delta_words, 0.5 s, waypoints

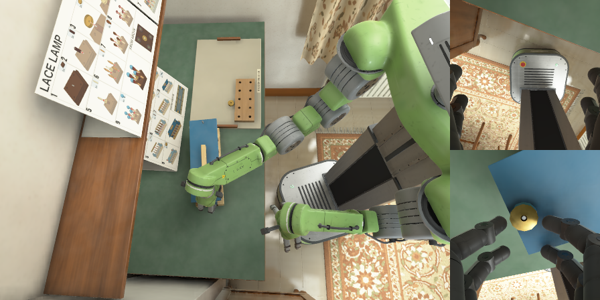R -136 1055 189, 0 100 0, 28 0 96, 36, tips 19 -26 147, 18 26 147, -18 26 147, -18 -26 147. L 122 1035 84, -1 100 0, -27 0 96, 126, tips 18 74 147, 18 -74 147, -18 -74 147, -18 74 147. Base. Camera 1213, -8 94 33, 100 8 0

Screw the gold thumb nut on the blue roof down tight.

R down 4 away 8 ccw 25 close 1t500500500i500501500m500500500r500500500 L right 0 tipaway 0 B500500500
